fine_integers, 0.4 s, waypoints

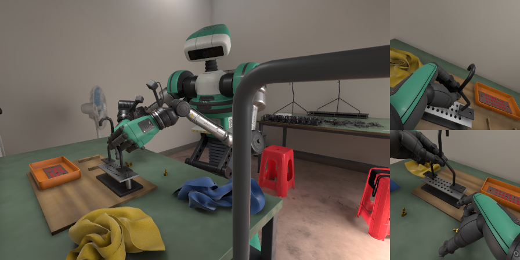R 534 -61 61, -6 52 -85, 99 10 -1, 72, tips 15 -12 123, 15 106 124, 6 44 75, -10 40 66, -21 39 60. L 652 35 138, 30 -80 -52, -94 -35 1, 0, tips 14 -41 124, 23 -48 125, 5 -48 125, -10 -43 56, -22 -42 51. Base. Camera 948 573 286, -77 -60 -21, -61 79 -4
53361,-6069,6138,-17990,-19920,-5024,7207,1528,-1249,12293,1520,10558,12373,598,4357,7458,-957,4003,6585,-2122,3878,5951,65161,3478,13770,19266,-13293,10693,0,1381,-4135,12363,2322,-4824,12491,511,-4806,12497,-1044,-4317,5567,-2195,-4158,5101,0,0,0

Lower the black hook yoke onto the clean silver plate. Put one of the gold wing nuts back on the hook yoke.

53344,-6069,6148,-17990,-19923,-5029,7190,1534,-1235,12254,1566,10573,12345,594,4401,7446,-960,3994,6582,-2055,3890,5877,65201,3465,13260,19265,-13289,10699,0,1600,-5332,11936,2101,-4135,12212,496,-4327,12169,-1066,-4351,5538,-2138,-4110,5153,-2,-1,-1
